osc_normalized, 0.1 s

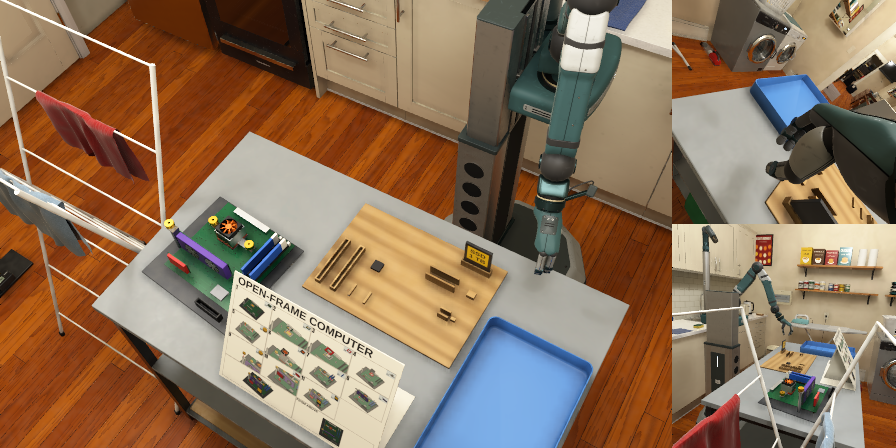R 215 -434 131, 0 0 -100, 30 -95 0, 30, tips 15 24 125, 21 69 125, 4 70 125. Base. Camera 384 -1338 1547, -37 44 -82, 84 54 -9

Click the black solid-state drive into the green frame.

[-0.135, -0.029, 0.005, 0.000, -0.002, -0.080, 0.38, 0.000, 0.000, 0.000, 0.000, 0.000, 0.000, 0.000, 0.000, 0.000, 0.000, 0.000, 0.000]
